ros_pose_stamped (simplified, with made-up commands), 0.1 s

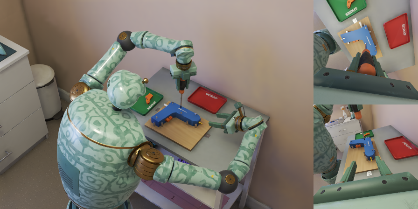R 569 -166 123, -25 88 -40, 96 27 -1, 56. L 520 15 225, -1 0 -100, 92 -38 0, 31. Base. Camera -444 -1042 1514, 44 56 -70, 79 -61 0
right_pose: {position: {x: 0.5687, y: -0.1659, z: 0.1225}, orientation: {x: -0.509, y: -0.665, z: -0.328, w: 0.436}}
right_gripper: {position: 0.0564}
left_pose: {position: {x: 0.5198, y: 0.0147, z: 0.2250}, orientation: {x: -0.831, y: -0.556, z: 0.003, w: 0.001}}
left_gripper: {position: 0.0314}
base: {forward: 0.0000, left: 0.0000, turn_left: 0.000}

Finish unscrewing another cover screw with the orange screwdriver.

right_pose: {position: {x: 0.5684, y: -0.1658, z: 0.1228}, orientation: {x: -0.509, y: -0.665, z: -0.328, w: 0.436}}
right_gripper: {position: 0.0570}
left_pose: {position: {x: 0.5197, y: 0.0127, z: 0.2228}, orientation: {x: -0.940, y: -0.341, z: 0.002, w: -0.002}}
left_gripper: {position: 0.0000}
